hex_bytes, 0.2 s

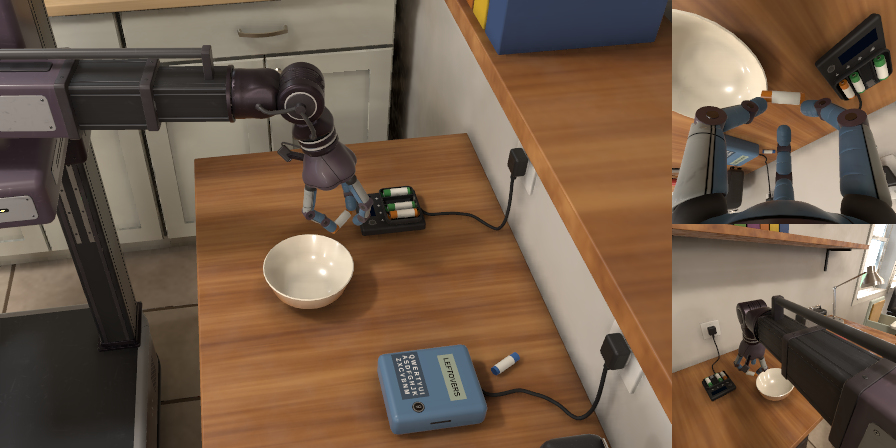R 18 863 922, 28 96 -4, 88 -24 42, 37, tips 0 -30 146, 23 17 146, -18 10 144. Camera 976, 0 69 72, 100 0 0

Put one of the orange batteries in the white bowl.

7A971D8118C68AB6AAD85800800800800800800800800800
